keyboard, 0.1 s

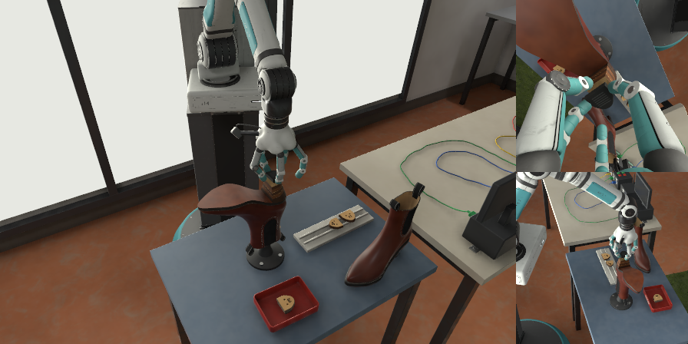R 42 630 804, 0 100 0, 86 0 50, 87, tips 0 -34 147, 25 -6 151, 34 48 147, -36 50 147, -25 -5 151. Base. Camera 951, 0 62 79, 100 0 0

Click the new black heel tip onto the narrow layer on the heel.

> a1 x1
